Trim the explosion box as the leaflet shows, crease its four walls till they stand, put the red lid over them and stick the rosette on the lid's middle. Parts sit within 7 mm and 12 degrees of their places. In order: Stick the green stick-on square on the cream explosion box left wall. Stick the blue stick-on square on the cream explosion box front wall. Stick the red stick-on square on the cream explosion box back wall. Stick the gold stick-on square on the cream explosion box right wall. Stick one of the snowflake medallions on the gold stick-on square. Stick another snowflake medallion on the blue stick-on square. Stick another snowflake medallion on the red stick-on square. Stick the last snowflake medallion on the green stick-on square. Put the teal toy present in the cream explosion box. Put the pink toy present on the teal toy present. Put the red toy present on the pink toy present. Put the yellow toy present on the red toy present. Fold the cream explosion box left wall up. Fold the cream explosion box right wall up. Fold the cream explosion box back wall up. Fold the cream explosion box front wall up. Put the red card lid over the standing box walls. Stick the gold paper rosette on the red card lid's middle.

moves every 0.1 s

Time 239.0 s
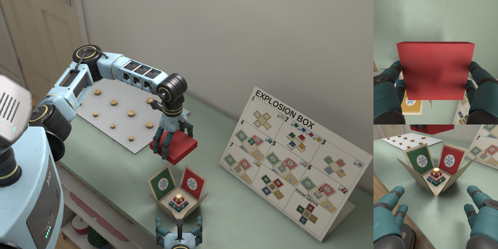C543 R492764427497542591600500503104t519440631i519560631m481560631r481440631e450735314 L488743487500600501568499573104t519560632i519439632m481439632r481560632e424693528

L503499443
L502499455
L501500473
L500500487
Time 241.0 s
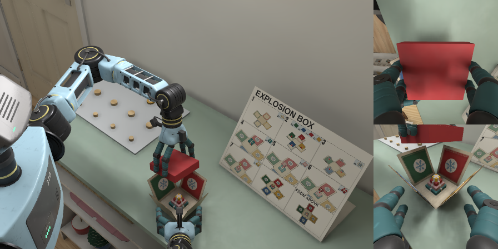C543 R492765435497542591600500503104t519440631i519560631m481560631r481440631e453736320 L489747472504596474569517570104t519560632i519439632m481439632r481560632e423695529

R499499501 L500511494
R499499503t500503500i500497500m500496500r500503500 L500505487
R499499505t500505502i500493502m500494502r500507502 L500500485
R499499505t500506500i500495500m500496500r500505500 L500497486502500501500
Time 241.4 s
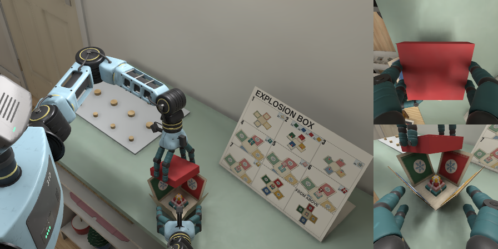C543 R492765436497542591600500503101t519442631i519559631m481559631r481441631e454736321 L489750470504596472569518570104t519560632i519439632m481439632r481560632e424695528

R499499505i500495500m500496500r500505500 L501496488
R499500505t500503499m500498499 L502496488503501501500
R498500505t500505500i500496500m500497499r500504500 L502497487503501501500
R498500506t500506500i500495500m500491499r500505500 L502497487503500501500
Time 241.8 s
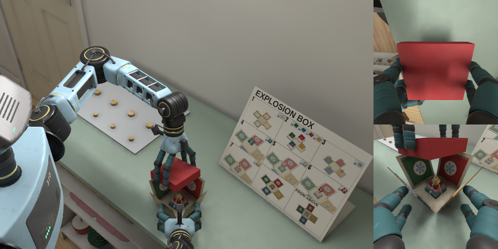C543 R492765438497542591600500503089t519448631i519553631m481554631r481447631e454736323 L490749465502597475569517570104t519560632i519439632m481440632r481560632e429694527

R498499506t500506500m500496500 L502497487503500501500
R499500506t500505500i500494499m500495500r500505500 L502497487
R499500506t500506497i500495500m500495499r500505500 L501497487503500500500
R499501507i500495499r500505500 L501498488
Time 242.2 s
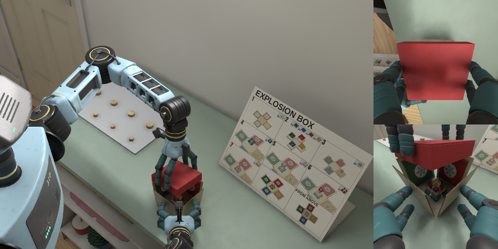C543 R492765441497542591600500503076t519455630i519547631m481547631r481453631e455736325 L491748461501598478569515571104t519560632i519439632m481439632r481560632e433692524

R498500507t500503497i500495496m500495496r500505497 L501498489503500500500e512492493
R498500506t500503499i500495500m500495501r500504500 L501499490
R499499505t500508498i500487500m500487500r500512500 L501499491502500501500
R499499504t500511498i500482500m500482499r500517500 L500499493
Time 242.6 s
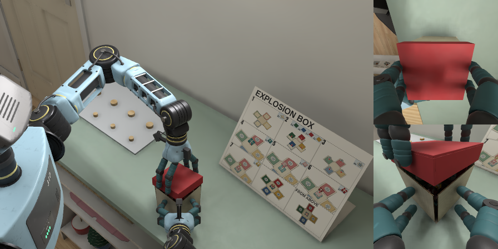C543 R492765443497542591600500503064t519461627i519540630m481540630r481459630e456736327 L492748458501598481569513571104t519560632i519439632m481440632r481560632e437690522

Rt500507499i500487500m500487499r500512500 L500499496502500500500
Rt500500499i500499500m500500499r500501501 L499499497503500500500
Rt500498499i500504500r500496501 L499500497505500500500
Ri500505500m500506500r500494501 L499502497506500500500
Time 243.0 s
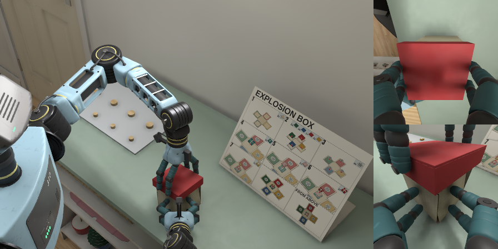C543 R492765444497542591600500503050t519465626i519532630m481531629r481468631e456736327 L492748457500599484569511572104t519560632i519439632m481440632r481560632e439689521

Rt500493501i500510497m500511498r500490496 L499503497508500500500
Rt500493502 L499504497509500500500
Ri500507498 L499504496509500500500
R499499497 L499504496509500500500
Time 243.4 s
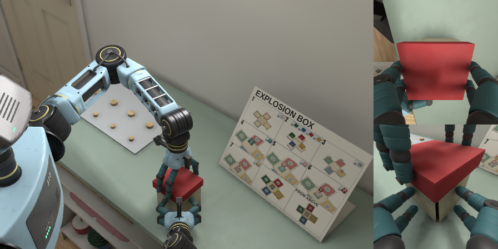C543 R492765444498542591600500503066t519459627i519541628m481541627r481459628e456736327 L492750456500600494569504572104t519560632i519439632m481440632r481560632e443688518

R499499489m500501500 L499503497
R500499480 L499502498504500500500
R500499472500499500500 L499504499
R500500468 L499506499
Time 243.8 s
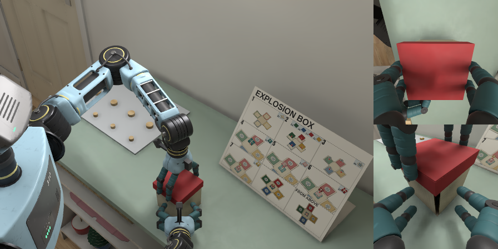C543 R492765439498542591600500503068t519458627i519542627m481542627r481458627e454736323 L492751456500600500569500573104t519560632i519439632m481439632r481560632e445687516

R500500469
R500500474 L499502499
R500499483
hold
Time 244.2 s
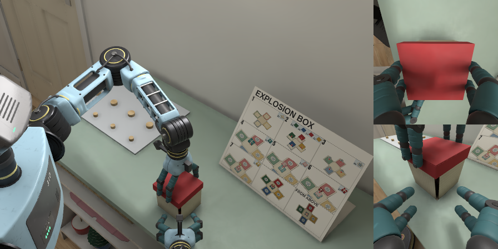C543 R493765429497542591600500503068t519458627i519542627m481542627r481458627e451736316 L492752456500600500569500573104t519560632i519439632m481440632r481560632e446687516

Li500522504r500480504
hold
hold
L500500501
L501501502
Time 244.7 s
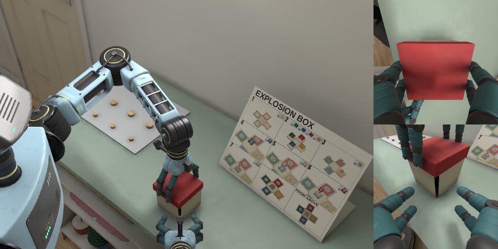C543 R493765429497542591600500503068t519458627i519542627m481542627r481458627e451736316 L492752456500600500569500573104t519560632i519439632m481440632r481560632e445687516

L501503502
L500505501
L499507500
L499507500
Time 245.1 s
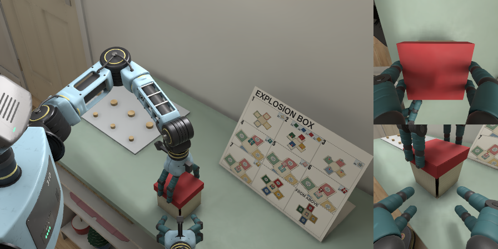C543 R493765429497542591600500503068t519458627i519542627m481542627r481458627e451736316 L492754457500600500569500573104t519560632i519439632m481440632r481560632e445688516

hold
hold
hold
L499502500500500501500m500521504
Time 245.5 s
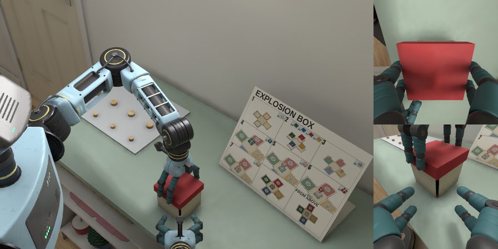C543 R493765429497542591600500503068t519458627i519542627m481542627r481458627e451736316 L492755457500600500569500573104t519560632i519439632m481440632r481560632e446688516

Lt500489503i500518504m500517504r500484504
Lt500496502i500509503m500508503r500492503
Lt500502501i500500501m500500501r500501501
Lt500505499i500495499m500495499r500505499
hold
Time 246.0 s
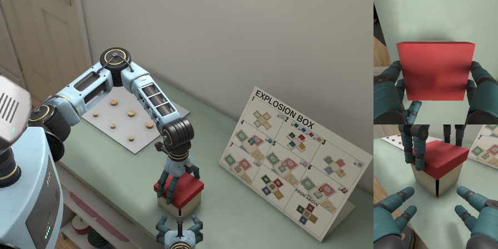C543 R493765429497542591600500503068t519458627i519542627m481542627r481458627e451736316 L492755457500600500569500573110t519563632i519437632m481437632r481564632e446688516

Lt500503499
hold
hold
R499495491 L498487499
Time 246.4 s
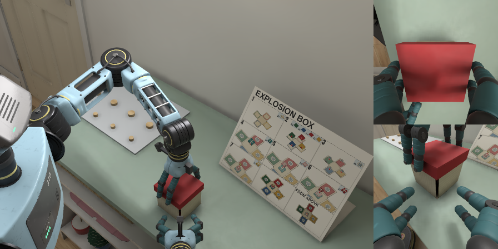C543 R493765429497542591600500503068t519458627i519542627m481542627r481458627e451736316 L492755457499600500569500573112t519566631i519434631m481434631r481566631e446689516

R500490482 L498476503t500494500i500506500m500505500r500494500
R501486475 L494474520t500488500i500512500m500512500r500488500
R501484474 L490481539t500488500i500512500
R501484474 L486490555t500489500i500511500m500511500r500490500
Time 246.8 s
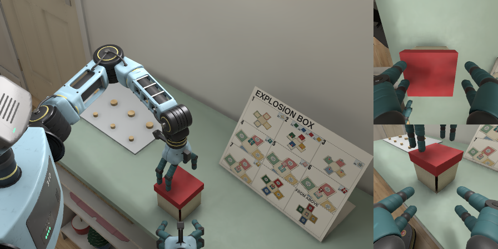C543 R493761421497542591600500503068t519458627i519542627m481542627r481458627e449734311 L490748465500600500569500573093t519554631i519445631m481445632r481555632e440688520

R501484475 L484496563500500500500t500489500i500511500m500510500r500490500
R501485475 L483499566t500489496i500511497m500511498r500490499
R501487477 L482500566t500489490i500511492m500510494r500490495
R501491484 L482501566t500484484i500513486m500512488r500490489
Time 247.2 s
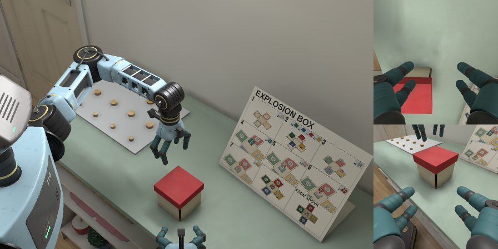C543 R494756413497542590600500503068t519458627i519542627m481542627r481458627e446731305 L485747487500600499569501573066t519540625i519458627m481457629r481544629e423694529

L482502567t500485484i500515483m500516482r500483482
L483503567501499501500t500488488i500513486m500514485r500486484
L483503567t500495494i500510489m500510488r500489487
L483504567t500498497i500504496m500504495r500493492e469515500
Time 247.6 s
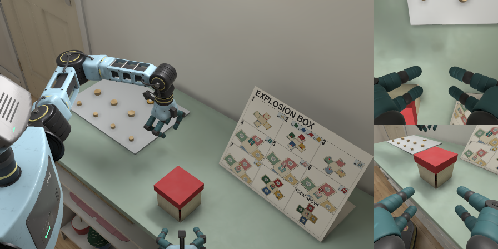C543 R494755412497542590600500503068t519458627i519542627m481542627r481458627e446731304 L480748511500600498568501573037t519526611i519473611m481473612r481528612e408700531

Re501498499 L482505567t500498498i500502497m500502497r500497497e474515499
L483506566t500500499i500501500m500501500e478513499
L483507566t500498499i500504498m500504498r500497499e482510498
L483509566502499500500t500499500i500501499m500502499r500499499
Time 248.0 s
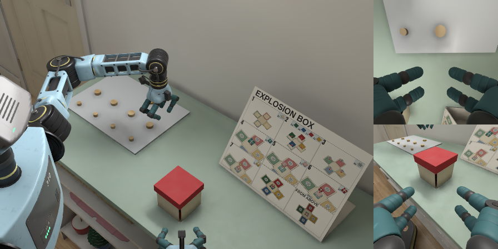C543 R494755412497542591600500503068t519458627i519542627m481542627r481458627e446731303 L475750534500600498568502573033t519525609i519476610m481475610r481525610e400705531

L483510566t500497498i500504498m500504498r500496498
L482511566t500501500i500499500m500500499r500501500
L482511566t500501500m500499500r500501500
L482511566
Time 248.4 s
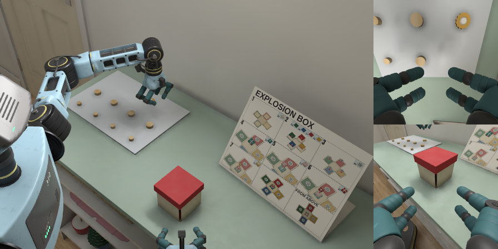C543 R494755412497542591600500503068t519458627i519542627m481542627r481458627e446730303 L470754557500600498568501574033t519525609i519476609m481476609r481524609e398705531

L483512565
L484517562
L486523555
L489527539
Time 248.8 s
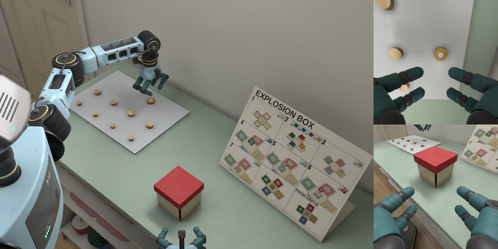C543 R494755412497542590600500503068t519458627i519542627m481542627r481458627e446730303 L465761577500600498568502574033t519525609i519475609m481475610r481525609e404702531

L493527523
L496519510
L498510503
hold
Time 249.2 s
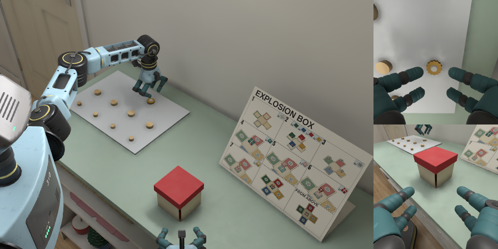C543 R494755412497542590600500503068t519458627i519542627m481542627r481458627e446730303 L464768581500600499568501574033t519525609i519475609m481475610r481525609e407702531

hold
hold
L498509498500499500500
L497518497
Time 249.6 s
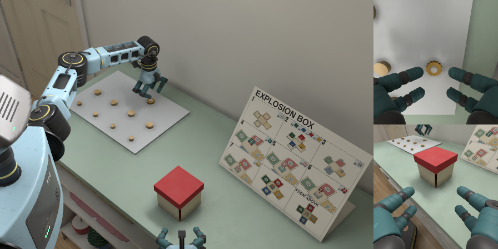C543 R494755412497542591600500503068t519458627i519542627m481542627r481458627e446730303 L464769581500600499567501574033t519525609i519475609m481475610r481525609e407702531

L497524497501499500500
L498524498
L498520499
L499515499
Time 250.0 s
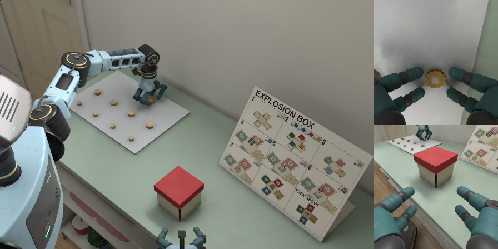C543 R494755412497542590600500503068t519458627i519542627m481542627r481458627e446730303 L464778581500600500567500575033t519525609i519475609m481475610r481525609e408702531

L499508499
hold
hold
Lt500495500i500505500m500505500r500495500
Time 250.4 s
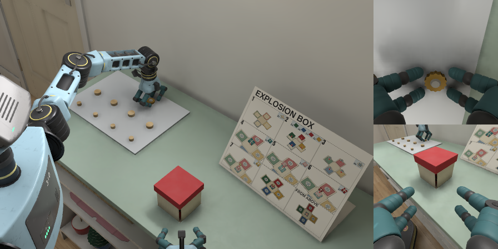C543 R494755411497542591600500503068t519458627i519542627m481542627r481458627e446730303 L464779581500600500567500575033t519525609i519476609m481476609r481525609e409702531

hold
Lt500495500i500505500r500495500
Lt500495500i500505500m500505500r500495500
Lt500495500i500505500m500505500r500495500
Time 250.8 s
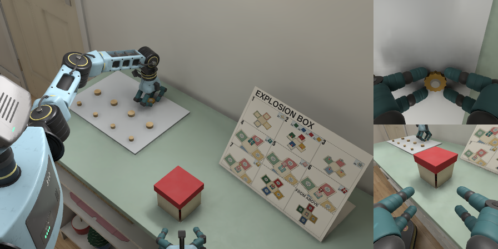C543 R494755412497542591600500503068t519458627i519542627m481542627r481458627e446730303 L464779581500600500567500575020t519518609i519482609m481481608r481519609e409702531

Lt500495500i500505500
Lt500495501i500504501m500504501r500496501
Lt500495501i500504501m500504501r500496501
Lt500495501i500500501m500504501r500496501
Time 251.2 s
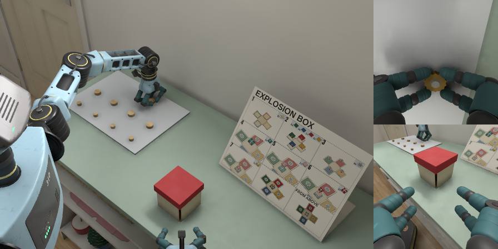C543 R494755411497542591600500503068t519458627i519542627m481542627r481458627e446730303 L464779581500600501567500575010t519512609i519486609m481486609r481514609e409702531

R499500499 Lt500501500i500499500m500499500r500495500
Lt500499499i500502499m500501499r500499499
Lt500498498i500505497m500504498r500497498
Lt500497498i500506497m500505498r500498498
hold
Li500504498
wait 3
L499499499
hold
L499498499
hold
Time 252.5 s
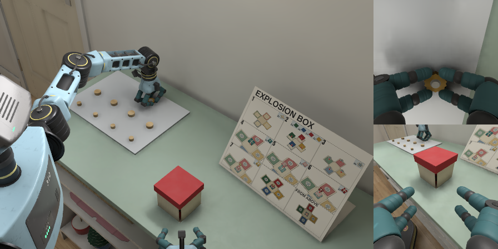C543 R494755411497542591600500503068t519458627i519542627m481542627r481458627e446730303 L464779581500600500567500575008t519512609i519488608m481487608r481512608e409702531

L499495499
L499486499t500498499i500501499m500502499r500499499
L499474498
L499458499
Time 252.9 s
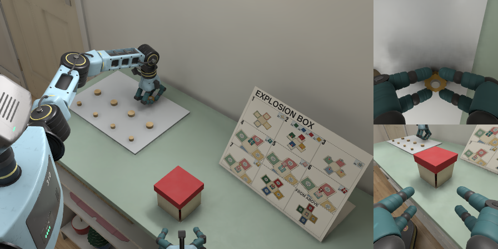C543 R494755412497542591600500503068t519458627i519542627m481542627r481458627e446730303 L464775581500600500567500575008t519511609i519487608m481487609r481513609e407702531

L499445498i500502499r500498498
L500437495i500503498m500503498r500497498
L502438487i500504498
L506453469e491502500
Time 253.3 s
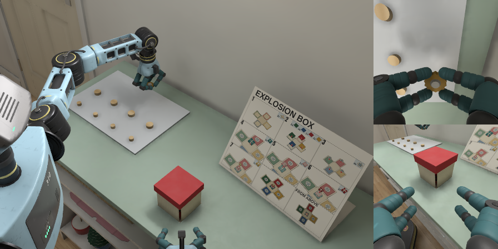C543 R494755411497542591600500503068t519458627i519542627m481542627r481458627e446730303 L464756579501600501567499574008t519511608i519487608m481487609r481512608e403701531

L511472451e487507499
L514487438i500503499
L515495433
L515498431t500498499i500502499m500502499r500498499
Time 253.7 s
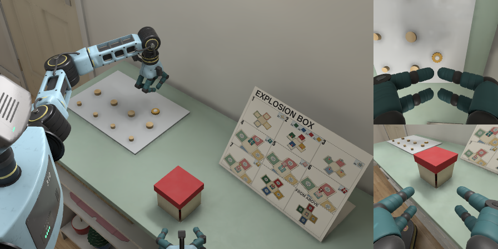C543 R494755411497542591600500504068t519458627i519542627m481542627r481458627e446730303 L468749561500600502567498575003t519510608i519490607m481490607r481510607e398704531

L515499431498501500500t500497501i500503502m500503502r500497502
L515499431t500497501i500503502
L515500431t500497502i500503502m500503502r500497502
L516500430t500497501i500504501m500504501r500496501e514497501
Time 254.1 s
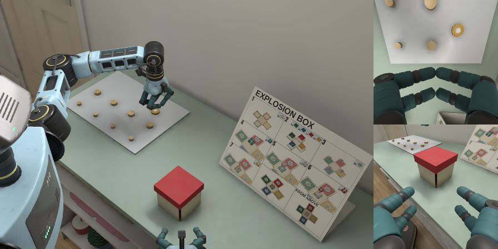C543 R494755411497542590600500503068t519458627i519542627m481542627r481458627e446730303 L474748538500600502567499574000t519507609i519493609m481492609r481508609e398703531

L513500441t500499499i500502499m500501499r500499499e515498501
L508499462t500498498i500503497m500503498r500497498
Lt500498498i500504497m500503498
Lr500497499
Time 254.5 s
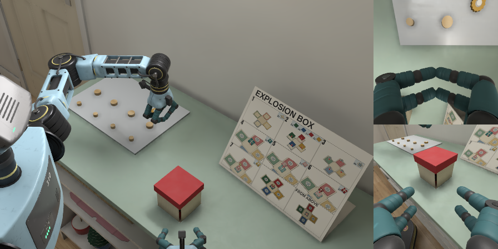C543 R494755411497542591600500503068t519458627i519542627m481542627r481458627e446730303 L477748523500600501567499574000t519506609i519494609m481494609r481507608e401703531

hold
hold
L497502510500500500500t500499500i500502499m500502499r500499499
L494505523t500505500i500495500m500495500r500505500
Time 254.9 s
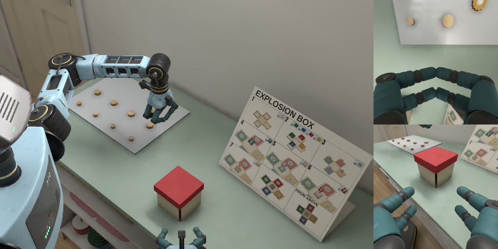C543 R494755411497542591600500503068t519458627i519542627m481542627r481458627e446730303 L477749523500600500567500574000t519506609i519494609m481494609r481506609e401703531

L491508538t500514501i500486501m500486501r500514501
L489510547t500517500i500482500m500482500r500517500
L488512553t500514500i500485500r500514500
L487513556
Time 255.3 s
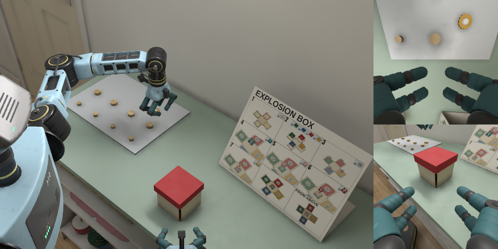C543 R494755412497542591600500503068t519458627i519542627m481542627r481458627e446730303 L474752539500600499567500574027t519522610i519479610m481479610r481521609e398703531

L487513557
L487514556i500499500e504502500
L488520551
L490526543
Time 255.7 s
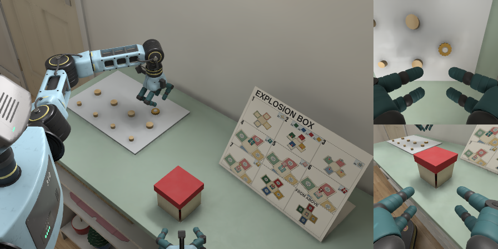C543 R494755411497542590600500503068t519458627i519542627m481542627r481458627e446730303 L470758558500600499567501574034t519525609i519475609m481475609r481524609e399704531

L493529529
L496526515
L498517505
hold
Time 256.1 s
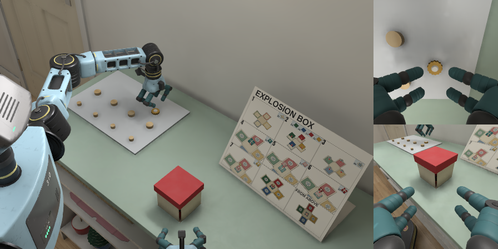C543 R494755412497542590600500503068t519458627i519542627m481542627r481458627e446730303 L469767566500600500567501574034t519525609i519475609m481475609r481524609e401703531

hold
hold
hold
L500510498
